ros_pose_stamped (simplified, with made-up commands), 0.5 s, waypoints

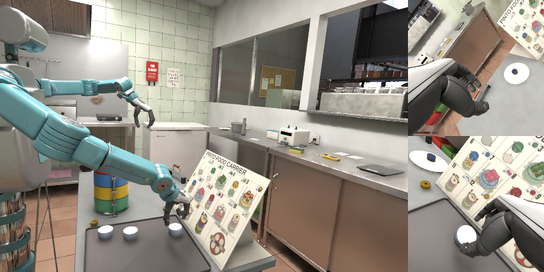R 563 -360 843, -5 19 -98, 96 27 1, 37, tips 15 11 124, 15 83 125, 6 44 74. L 549 121 1117, 0 0 -100, -96 29 0, 34, tips 15 -22 124, 21 -71 125, 4 -71 125. Base. Camera 273 -1104 1279, 45 88 -16, 89 -45 6
right_pose: {position: {x: 0.5630, y: -0.3601, z: 0.8433}, orientation: {x: -0.602, y: -0.793, z: -0.060, w: 0.075}}
right_gripper: {position: 0.0374}
right_thumb: {thumb_x: 0.0149, thumb_y: 0.0107, thumb_z: 0.1242}
right_index: {index_x: 0.0150, index_y: 0.0827, index_z: 0.1253}
right_middle: {middle_x: 0.0064, middle_y: 0.0436, middle_z: 0.0738}
left_pose: {position: {x: 0.5485, y: 0.1208, z: 1.1170}, orientation: {x: 0.595, y: -0.804, z: 0.002, w: 0.000}}
left_gripper: {position: 0.0340}
left_thumb: {thumb_x: 0.0150, thumb_y: -0.0222, thumb_z: 0.1239}
left_index: {index_x: 0.0213, index_y: -0.0713, index_z: 0.1252}
left_middle: {middle_x: 0.0038, middle_y: -0.0711, middle_z: 0.1248}
base: {forward: 0.0000, left: 0.0000, turn_left: 0.000}

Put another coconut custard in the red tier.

right_pose: {position: {x: 0.5641, y: -0.3593, z: 0.8168}, orientation: {x: -0.605, y: -0.790, z: -0.060, w: 0.075}}
right_gripper: {position: 0.0305}
right_thumb: {thumb_x: 0.0150, thumb_y: 0.0161, thumb_z: 0.1243}
right_index: {index_x: 0.0150, index_y: 0.0763, index_z: 0.1253}
right_middle: {middle_x: 0.0065, middle_y: 0.0437, middle_z: 0.0738}
left_pose: {position: {x: 0.5485, y: 0.1209, z: 1.1169}, orientation: {x: 0.595, y: -0.804, z: 0.002, w: 0.000}}
left_gripper: {position: 0.0343}
left_thumb: {thumb_x: 0.0151, thumb_y: -0.0219, thumb_z: 0.1240}
left_index: {index_x: 0.0212, index_y: -0.0716, index_z: 0.1253}
left_middle: {middle_x: 0.0038, middle_y: -0.0713, middle_z: 0.1249}
base: {forward: -0.0002, left: -0.0001, turn_left: 0.000}
